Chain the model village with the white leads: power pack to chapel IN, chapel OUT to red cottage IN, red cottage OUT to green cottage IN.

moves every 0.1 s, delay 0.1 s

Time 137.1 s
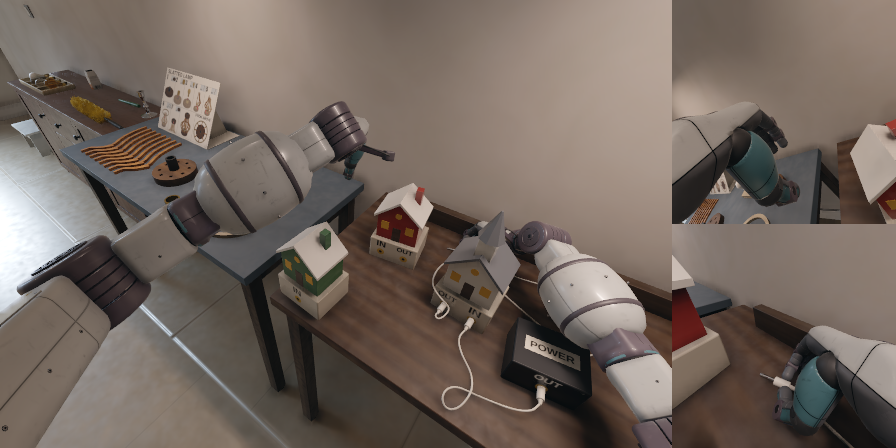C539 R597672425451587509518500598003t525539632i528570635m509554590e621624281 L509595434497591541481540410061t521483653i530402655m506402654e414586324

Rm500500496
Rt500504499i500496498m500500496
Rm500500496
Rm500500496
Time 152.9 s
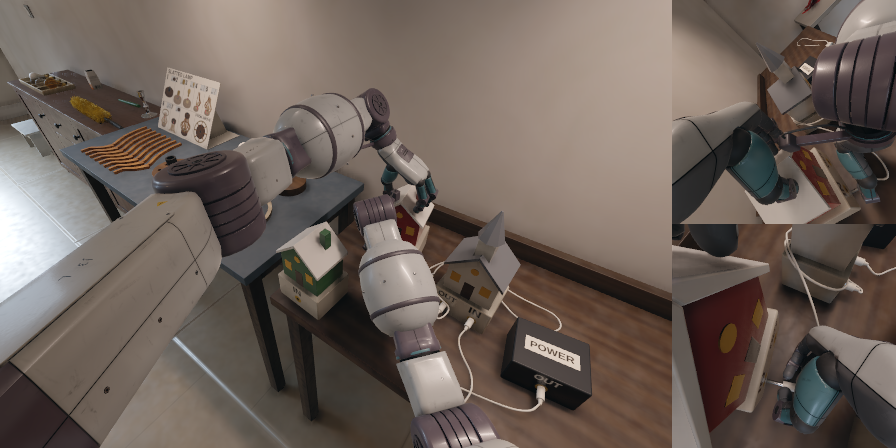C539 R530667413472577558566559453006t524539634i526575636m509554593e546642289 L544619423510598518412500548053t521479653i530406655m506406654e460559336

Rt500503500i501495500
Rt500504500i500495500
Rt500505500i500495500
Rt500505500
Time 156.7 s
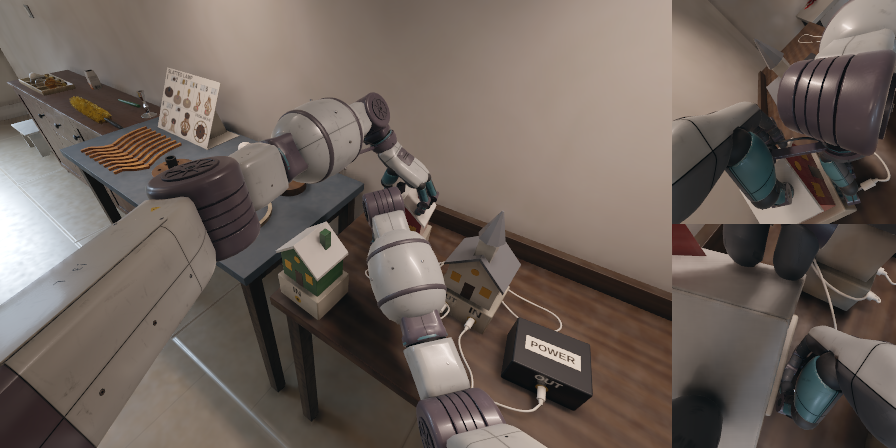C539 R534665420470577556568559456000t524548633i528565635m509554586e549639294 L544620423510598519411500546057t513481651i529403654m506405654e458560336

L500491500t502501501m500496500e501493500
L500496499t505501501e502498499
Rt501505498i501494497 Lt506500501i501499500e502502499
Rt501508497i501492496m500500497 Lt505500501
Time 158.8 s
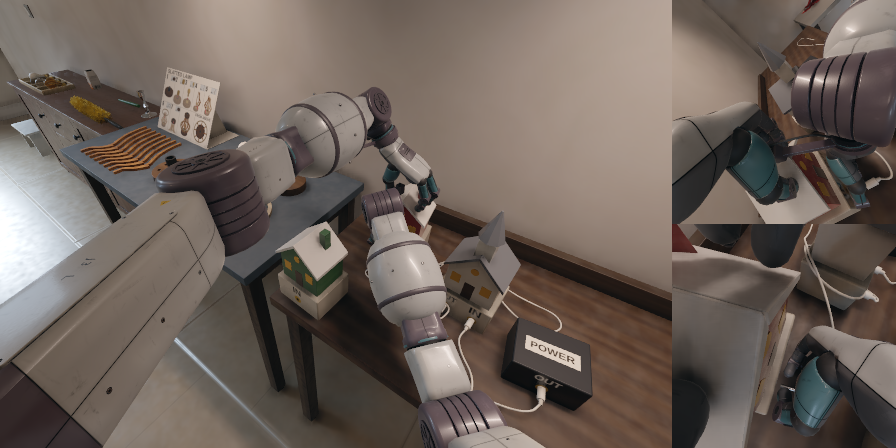C539 R533666418470577556568559456010t524537633i526580636m509554592e549640293 L545618423511598519413500549052t521478653i530406655m506406654e461558336

R496502492i500499500
R498503496
Lt500500501
hold
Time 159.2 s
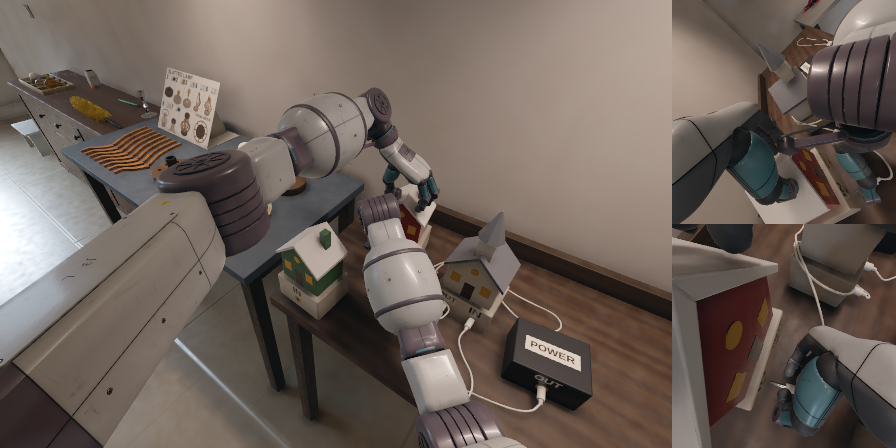C539 R531666414470577556568559456010t524536633i526580636m509554592e548642290 L545619423511598519413500549052t521478653i530406655m506406654e461558336

hold
R500501500
hold
R500501498
R500502496i499501499
R499502496 Lt501499499
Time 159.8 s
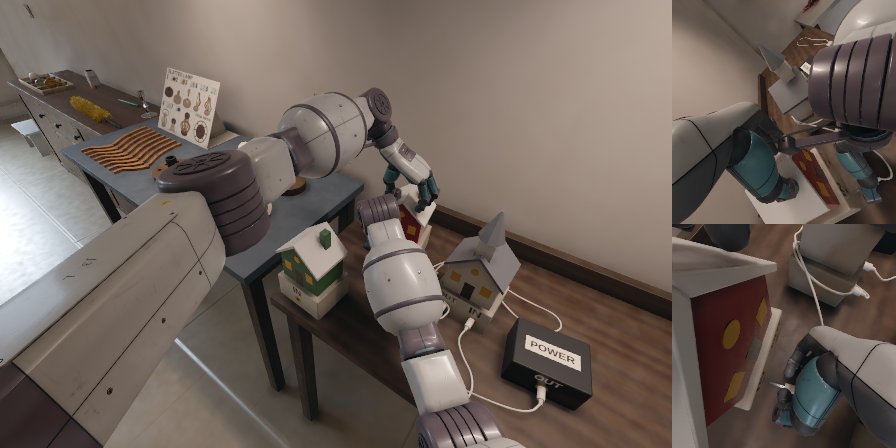C539 R531667414470577556568559456010t524536633i526579635m509554592e548642290 L545619423511598519413500549052t521479654i530406655m506406654e461558336

R499502498
R500502499
Ri499501501
Ri499502501
Rt500502500i500500501
Rt500505500i500496501
hold
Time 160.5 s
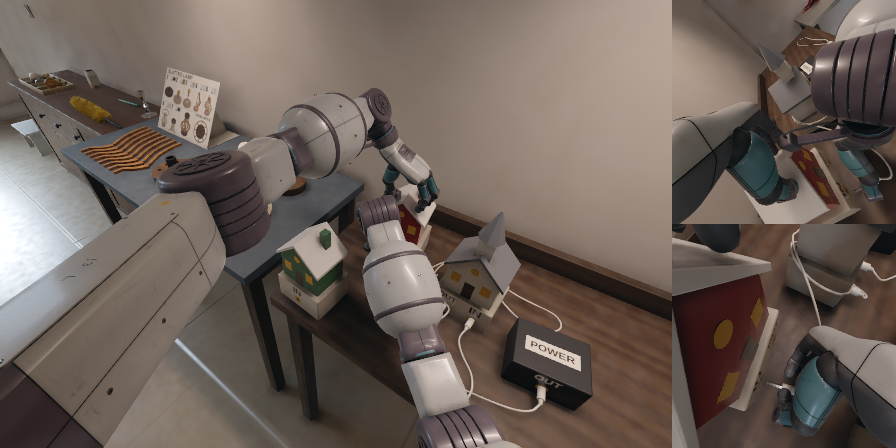C539 R531667413470577556568559456010t524536633i526579635m509554592e548643289 L545619423511598519413500549052t521479653i530406655m506406654e462558336

Rt500504500i500496501
Rt500503500i501495500
Ri501495500 Lt501499501
Rt500503500i501494500
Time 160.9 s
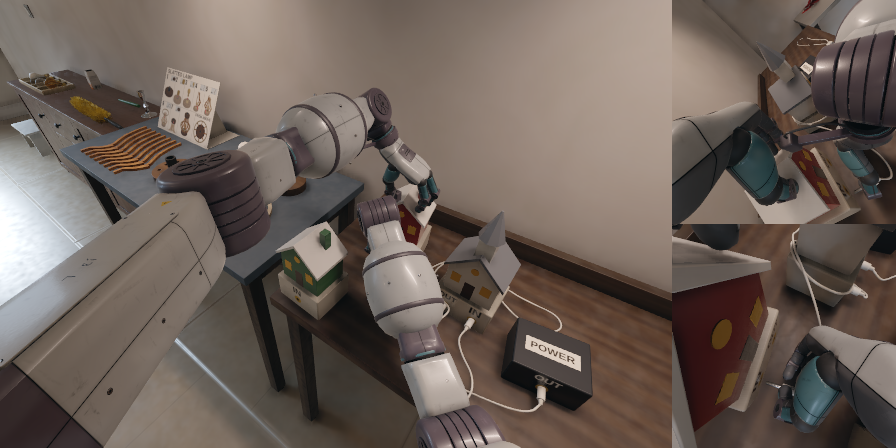C539 R531667413470577556568559456002t524542633i527574636m509554592e548643289 L545619423511598519413500549052t521479653i530406655m506406654e462558336

Rt500503500i500495500
Rt500504500i500495500
Rt500504500
Rt500504500 Lt501498500
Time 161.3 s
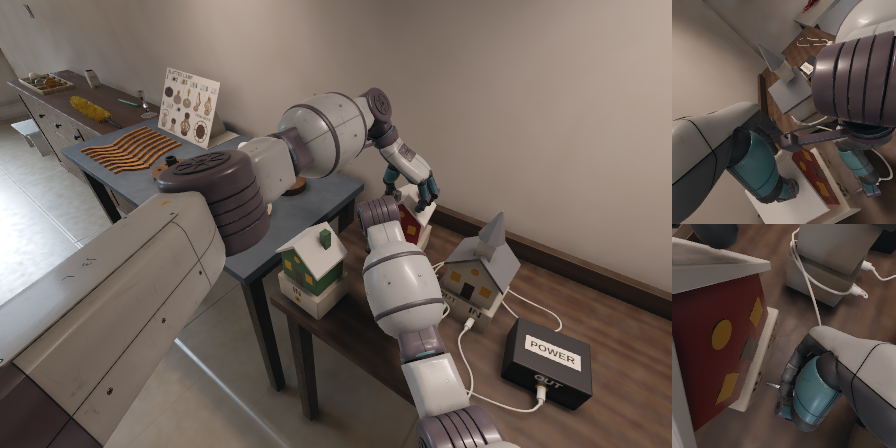C539 R531667413470577556568559456000t524545633i527567636m509554592e548643289 L545619423511598519413500549052t521479654i530406655m506406654e462558336

Rt500504500
Rt500501500
Rt501505497i501494497m500500499 Lt501499499
Rt501506496i501493496m500499496
Rt500501499i500497499 L501503500i500503500m500502500
R500500501499501501500m500500496 L501510499499501499500t500496500m500501500
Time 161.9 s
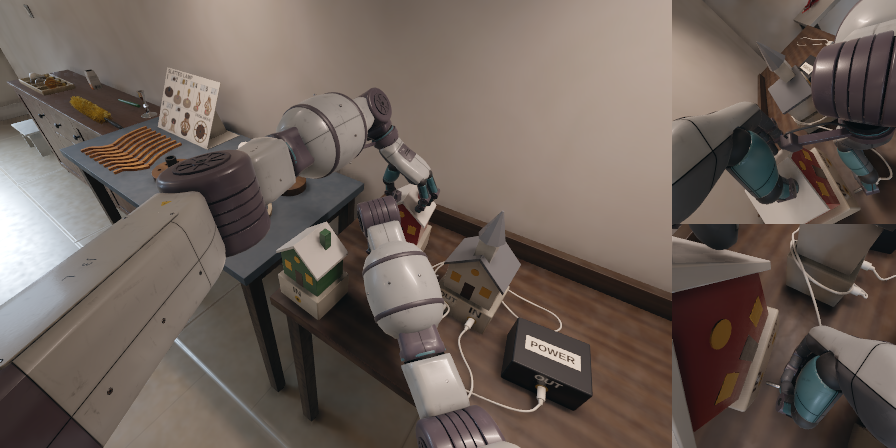C539 R531667413470577556568559456000t524549633i528564635m509554591e548643289 L545619423511598519413500549052t521478653i530406655m506406654e462558336

R499500502499502501500m500500496 L501518499t500493500i500504499m500502500
R499500502499502500500t500502499 L501524499t501493500
R500501504499502500500t500502499i500499499m500501498 L502528500
R504502510 L502529501
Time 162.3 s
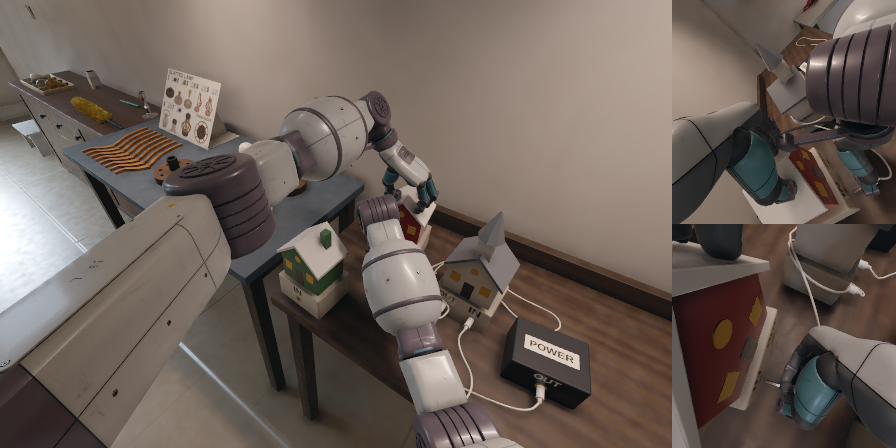C539 R531667414470577556567559454000t524548633i528564636m509554587e548642291 L545620424511598519413501549051t519479653i529407655m506407654e464559337

R508502516
R509501519 L502527504
R508499518
R505499513t500501499
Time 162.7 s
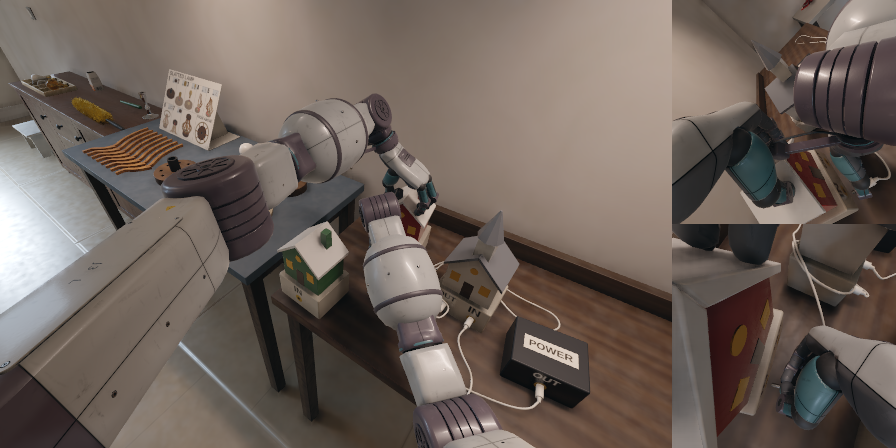C539 R533668418471578556566559453000t524548633i528565636m509555585e548640295 L546621425510597520412499548053t515480652i529406654m505407654e463560338

hold
hold
hold
hold
R502500507
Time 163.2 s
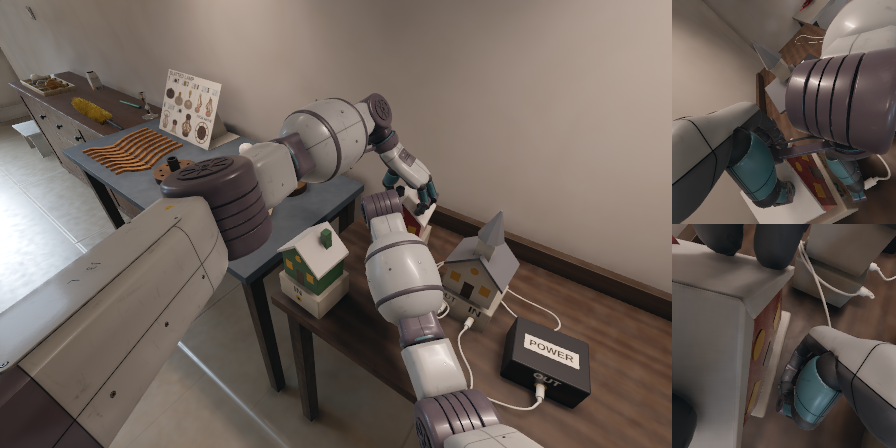C539 R534667420471578556566559453000t524548633i528565635m509555585e548639296 L546621424510597520412499548053t515480652i529406654m506407654e463560338

R502500508
R503500509
R503500510
R502501509
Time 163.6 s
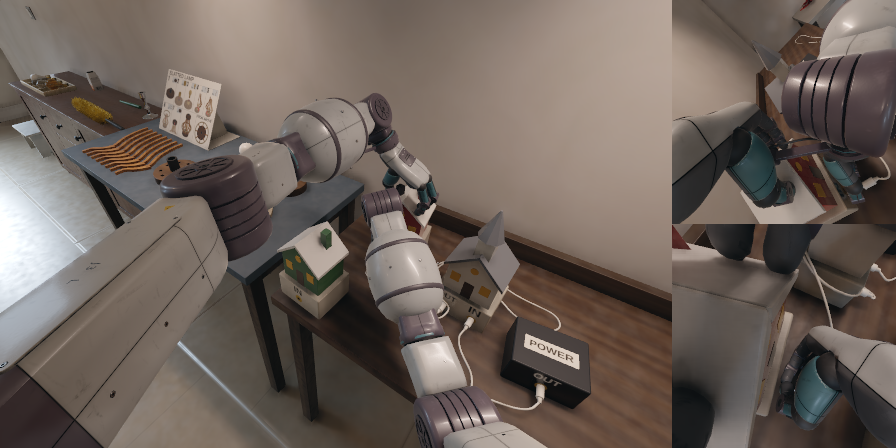C539 R534667420471577556566559453000t524548633i528565635m509555585e548639297 L546621424510597520413499548053t516480652i529406654m506407654e463560338

hold
Rt501502499
hold
Ri500498499 Lt505493501i500504500
L502523504t502497500i500502500
L502518504t500501500i500499500m500499500
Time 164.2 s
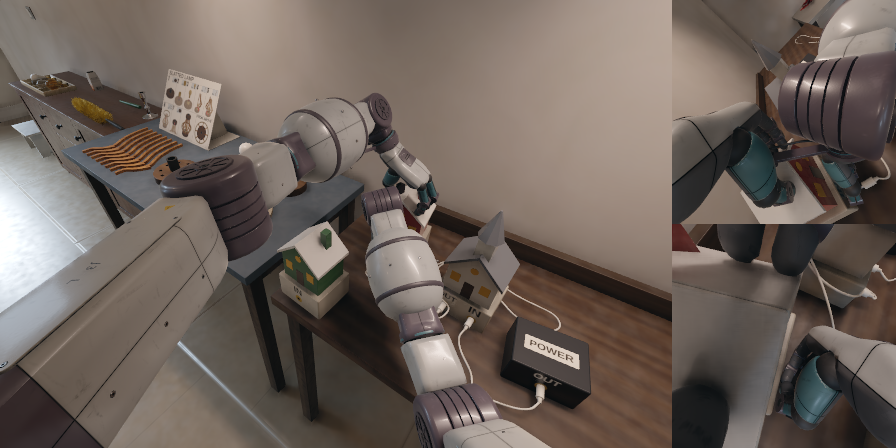C539 R534666421471577556566559453000t524548633i528565635m509555585e548638298 L546621424510597520413499549053t516480652i529406654m506407654e463560338

L502513504
L502508504i500499500m500499500
Ri500499499 L501501503t500499501i500499500m500499500
Ri500498499 L501495502t500500501i500498500m500498500e505493499
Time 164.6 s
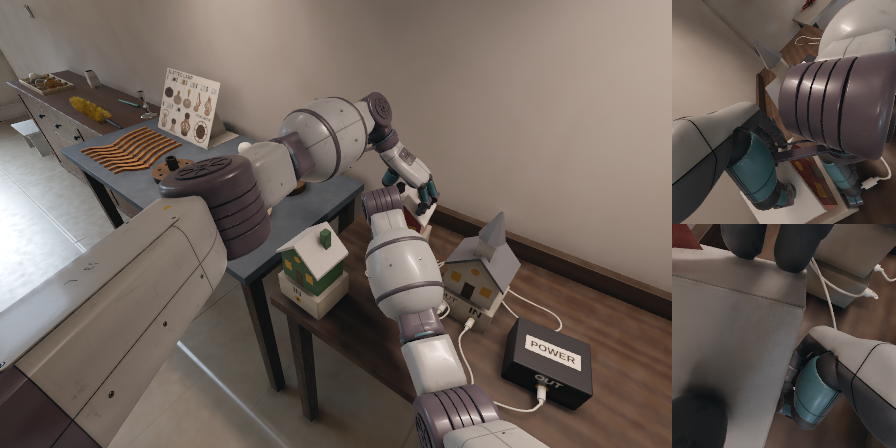C539 R534666420471578556566559453000t524548633i528565635m509555585e548638296 L545620423510598519413500549058t516483651i529404654m505406654e462560336

Rt500502500 L501491501e503491499
L500490500t501501500m500497500e502492499
Rt501507497i502492496 L500498498t503500500i500499500m500496500
Rt502514493i503486491 L500503499t504500501m500497500
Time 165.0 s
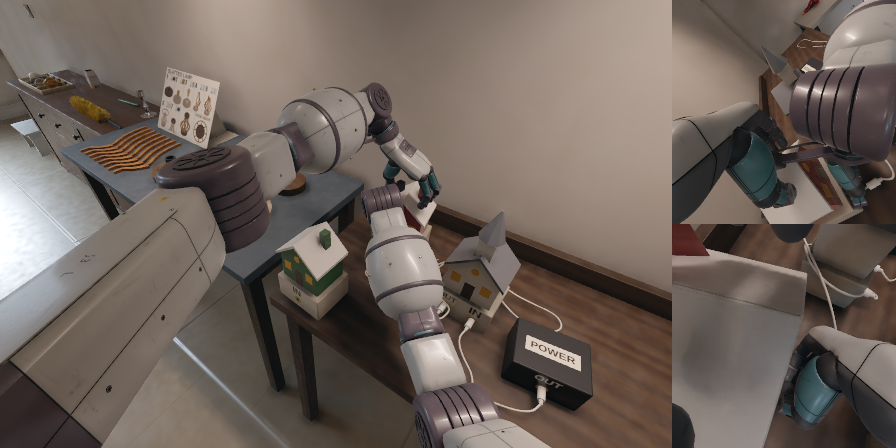C539 R533665420471577557566559453000t524549633i528566636m509555585e547638296 L546616424512598519413501549060t516483652i529402654m505404654e462556336

Rt503518489i504481487m500500497 Lt504500501
Rm500500496
Ri503483488
R498503494m500500497 L500501500
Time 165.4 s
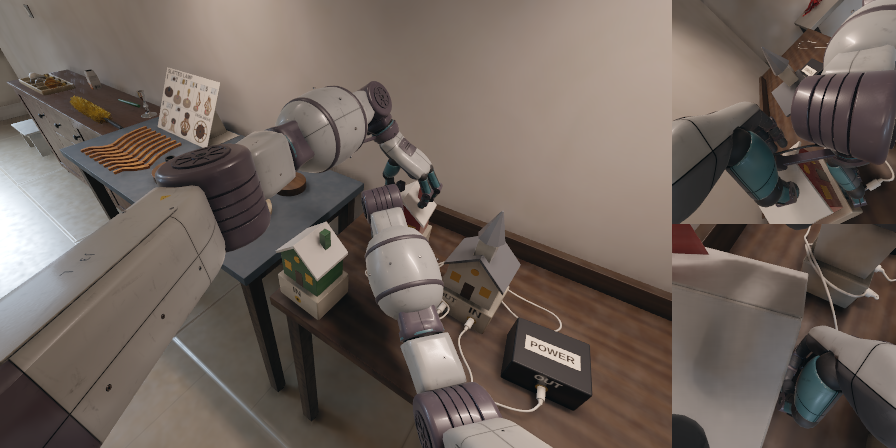C539 R534666421471577556566559453000t524551632i528564635m509555583e547638296 L545615424512598518413501549062t520483653i529401654m505401654e462556336

R495502488m500501497e501506492 L499497501
R491498481500499499500i503483489e502510486 L499492502
R490493475501497498500t503513492i503486491m500501497e502513481 L498488503500499500500
R493483471504494496500t502509495i502490494m500501497e507515477 L497486504500497500500
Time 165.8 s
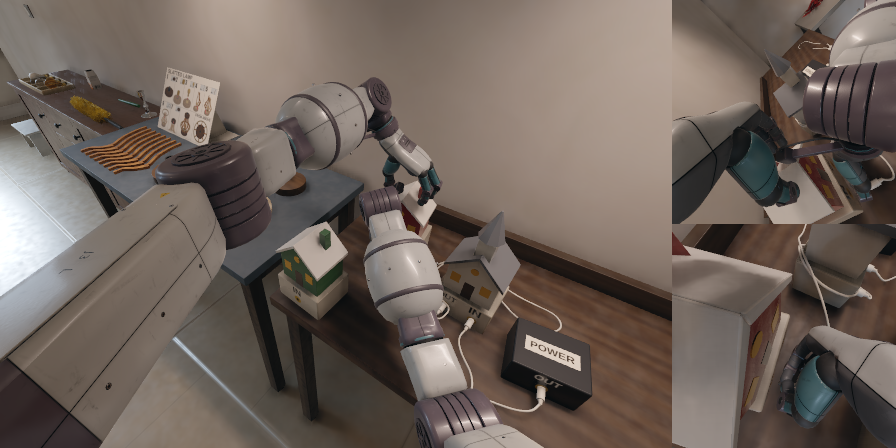C539 R532664417471577556566559454000t524551632i529564635m509556579e548640293 L545613424512598518413501549062t521483653i529401654m505401654e462555336

R497476468506491494500t502504497i502495497m500501497e516515474 L494487504500493499500
R500477469506487492500t501500499i501499499m500501497 L492492502499490499500
R501482471504484492500t500497500i501502500m500500499 L490494502499489499500
R502489475502483492500i500502500m500499504e532507484 L490495503499488498500
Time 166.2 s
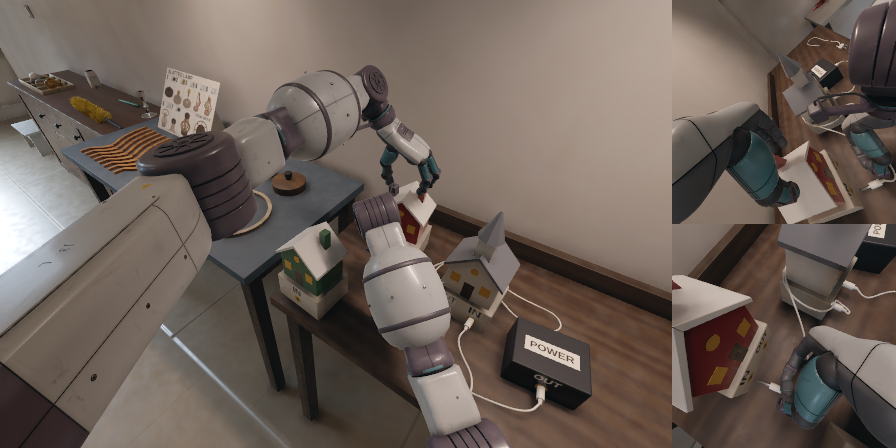C539 R529655404470575559576556468000t524550632i529564635m509557576e553646283 L543607426510598519409502541062t521483653i529401654m505401654e456552337

R504493479501483493500m500498507e546501491 L490495503500487498500
R505495480500482493500t500501499i500499499m500498507e548498494 L490495502500487498500
R505496480499482493500t502509496i502491495m500499505e539498492 L491495501499487497500
R504496481499482493500t503516491i503485490m500500502e532498492 L490495500499486497500
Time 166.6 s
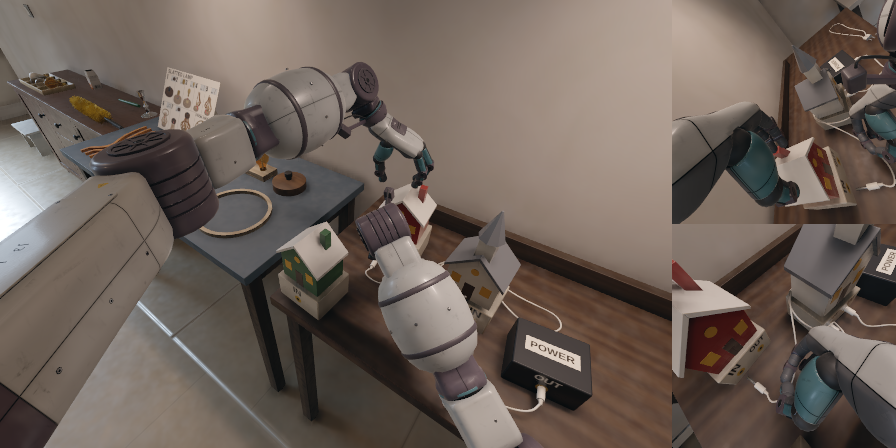C539 R530650394465577553588547490000t523547632i529566635m509555581e570647278 L539603427509598520403504523062t521483653i529401654m505401654e443552337

R503494484500482493500t503516491i502485490m500501498e530496494 L489494500500486498500
R502496488499482492500t502510494i500491494m500500496 L488496499500487498500
R503497493499483492500t502506497i502495497m500500496 L489497498500487497500
R502496497499483493500t502501499i502499499m500500497 L489497499500487497500
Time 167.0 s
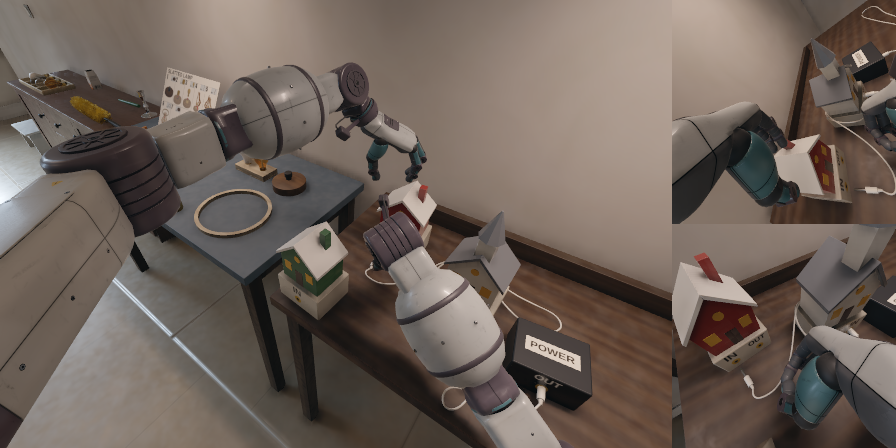C539 R531647386462582542592536514000t523550630i528563633m509555581e583645276 L534601427507597521400507503062t521483653i529401654m505401654e431551337

R502496500499483493500t501497501i501503501m500501497 L489497498500487497500
R501495501499483492500t501496501i500504501m500501499 L488497498500487498500e476490495
R501495501500483492500t500497501i499503501m500500502 L487497498500487498500e477487495
R501494500501483492500t501500500i499499500m500499505 L488496498500487497500e478487494
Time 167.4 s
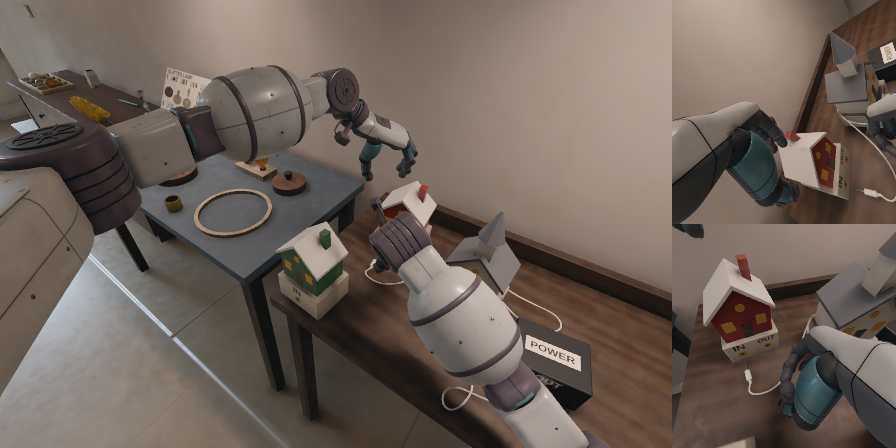C539 R532646385462587531590526536000t523548631i530566634m509556578e592641278 L529599426506597523402510483062t521483653i529401654m505401654e419548334

R501495499501483492500t501509496i501491495m500499506 L488497497500487497500
R501493499501483493500t500497501i499503501m499499510e524486504 L486496498500487497500
R501492499502483493500t500499502i499502502m499500511 L486496499500487497500
R501492499502483492500t499499502 L485497499500487497500
